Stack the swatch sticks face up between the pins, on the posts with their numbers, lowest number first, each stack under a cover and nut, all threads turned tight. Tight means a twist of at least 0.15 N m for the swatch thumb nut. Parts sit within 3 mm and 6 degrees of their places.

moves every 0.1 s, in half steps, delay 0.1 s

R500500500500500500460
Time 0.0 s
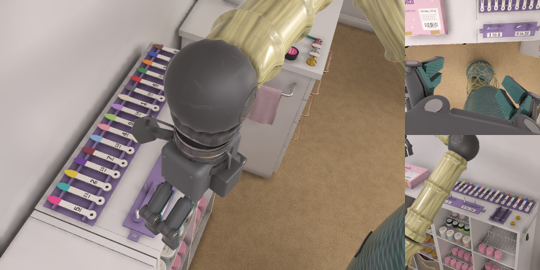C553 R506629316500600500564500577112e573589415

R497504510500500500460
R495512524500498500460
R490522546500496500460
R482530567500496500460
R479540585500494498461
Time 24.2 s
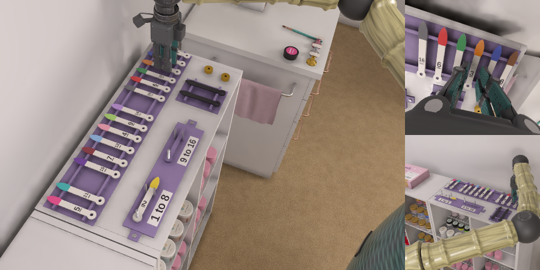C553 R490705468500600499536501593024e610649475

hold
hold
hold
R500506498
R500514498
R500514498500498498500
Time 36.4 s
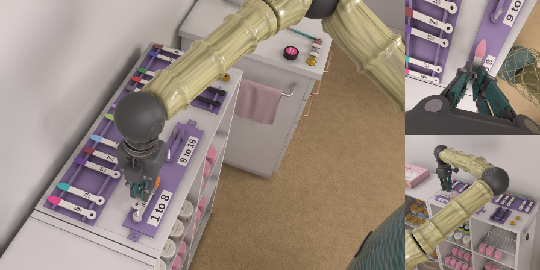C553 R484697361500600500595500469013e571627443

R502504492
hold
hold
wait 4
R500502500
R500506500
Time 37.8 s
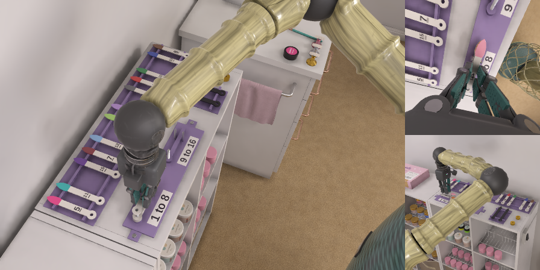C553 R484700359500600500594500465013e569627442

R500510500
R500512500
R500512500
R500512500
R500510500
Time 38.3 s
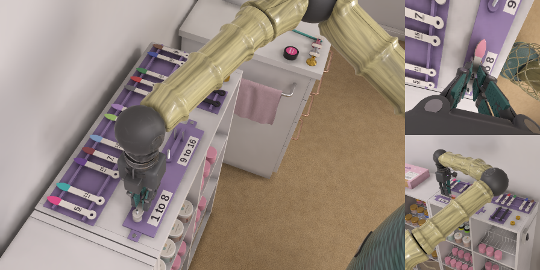C553 R484703359501600500594500465013e569629443

R500510500
R500508500
R500504498
hold
hold
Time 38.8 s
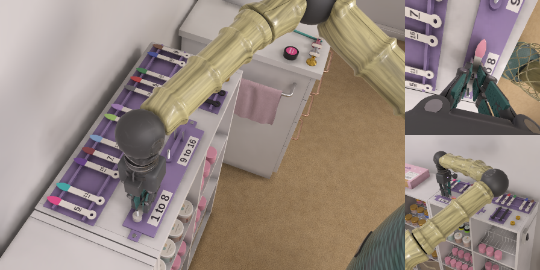C553 R484705359501600500594500465013e568630443

R500500500
R500500500500502502511
hold
R500498500500500500500
R500500500
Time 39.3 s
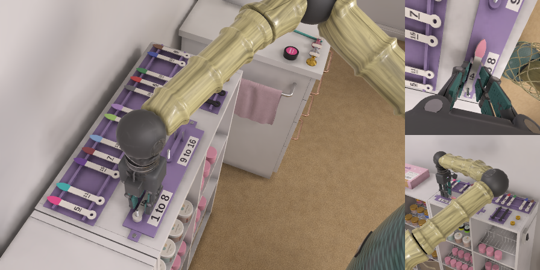C553 R484705359500600500593500464024e569630443

R500496500
R500484500
R500472498
R500464498
R496462500500496500500
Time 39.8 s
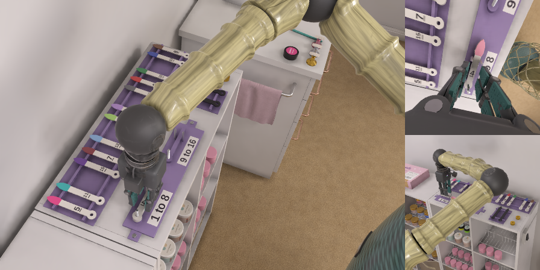C553 R484701359500600500593500464024e569628443

R488468499500484500500
R476478497500470500500
R462486494500452500500
R450490493500438500500
R442496493500428500500
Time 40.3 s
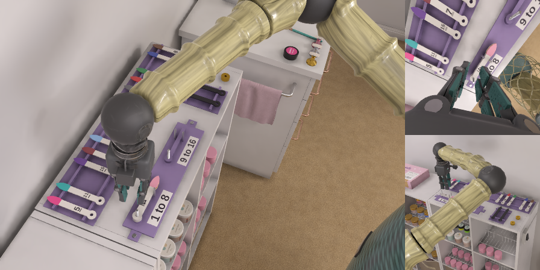C553 R477694358500600500600500493024e567627440

R436500491500422500500
R434502491500420500500
R436502491500420502500
R438504491500420502500
R440510491502424502500
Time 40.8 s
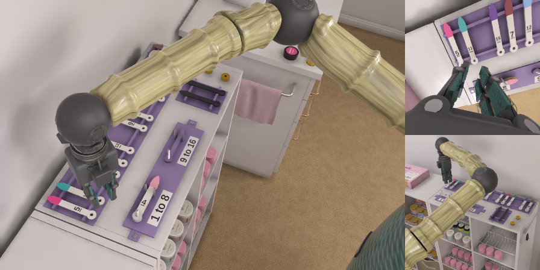C553 R460694356501600499579500562024e556635431

R446522493502434502500
R458532494500446502500
R472542497500462502500
R482540499500476502500
R490528497500488500500
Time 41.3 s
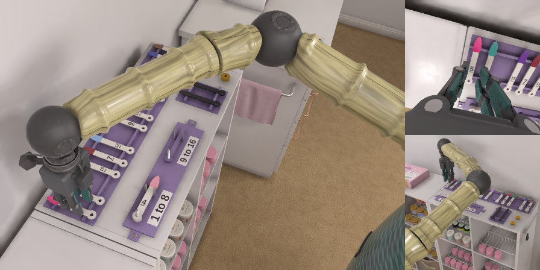C553 R449702355500600500538500592024e548643422

R496514498
R500504500
R502500500500500502500
hold
hold
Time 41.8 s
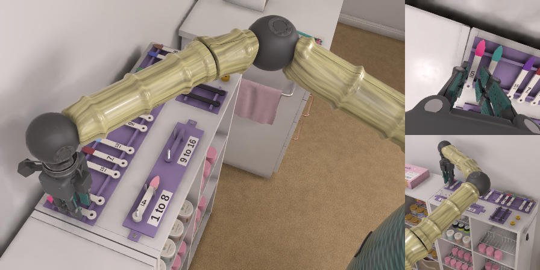C553 R448705354500600500535500594024e547646422

hold
R500508500
R502516502
R502516502
R500508500500500500495
R500504498
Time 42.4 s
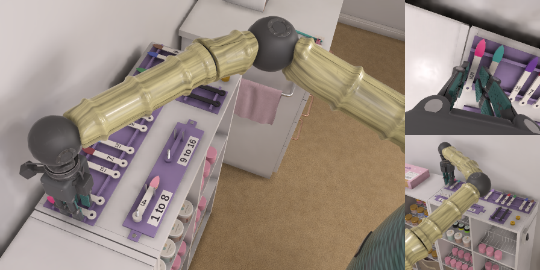C553 R448708355500600500535500594024e548647422

hold
hold
R500502500500500500490
R500502500500500500490
R500502498500500500493
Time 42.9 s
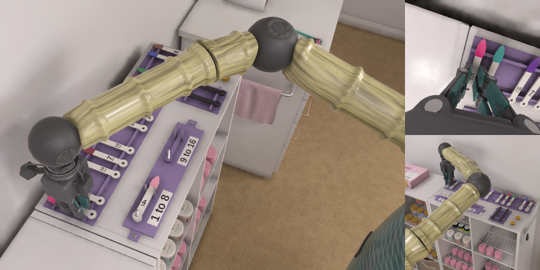C553 R448708355500600500535500594014e547647422

R500502498500500500493
R500502498500500500493
R500502500
R500500500
R500490500
R502476500500502500500
R510454501500512500500e506482504
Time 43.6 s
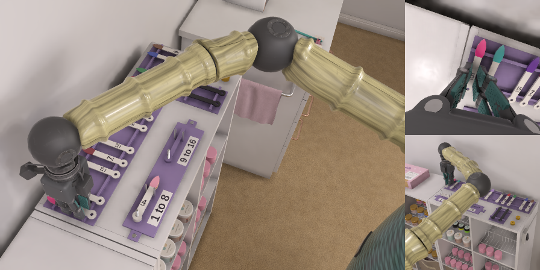C553 R448707354500600500535500594013e547647422

R520440503500524500500
R534448506500542500500
R548464507500558500500
R556482507500570498500
R562494507500576498500
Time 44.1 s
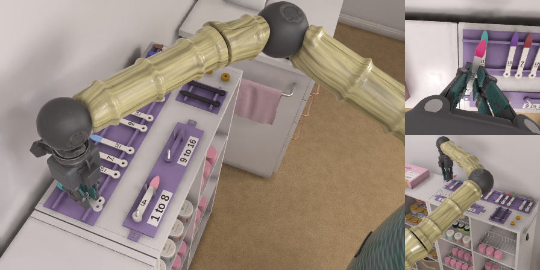C553 R455695355499600500562500578013e552639427

R564500507500580498500
R564500507500580500500
R564502509500580500500
R564502507498578498500
R556504507498570498500
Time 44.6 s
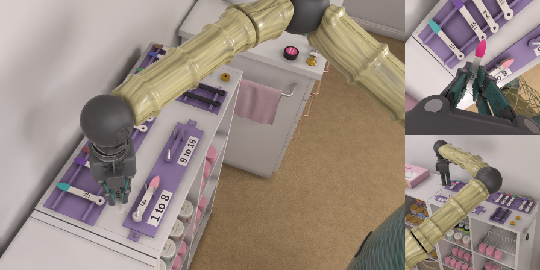C553 R472695358499600501599501515013e563631437

R546506506500560498500
R534510504500542498500
R522510501500528500500
R510508501500516500500
R504504500
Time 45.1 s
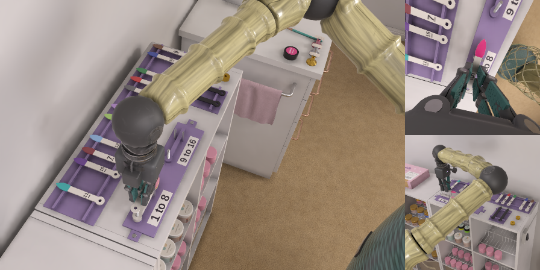C553 R483697359500600500594500467013e570626442

hold
R500500500500500500500
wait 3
R500500498
R500502498
R500506500e498512504
R500510500e498512504
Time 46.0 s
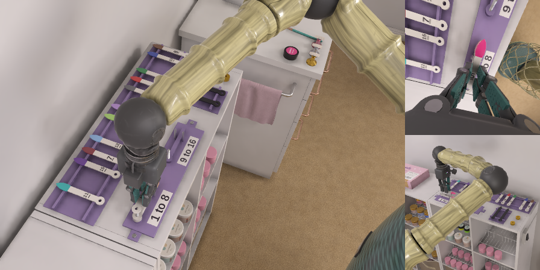C553 R484698359500600500593500464013e570626442

R500512500
R500510498
R500510498
R500512500
R500512500
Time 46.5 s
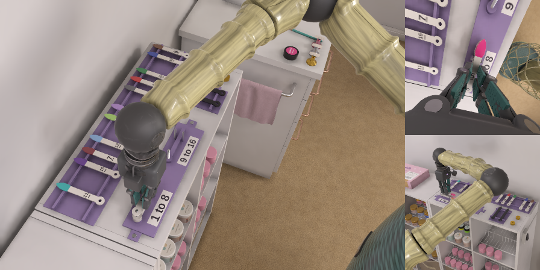C553 R484701359500600500593500464013e569628443

R500510500
R500510500
R500512500
R500512500
R500508500
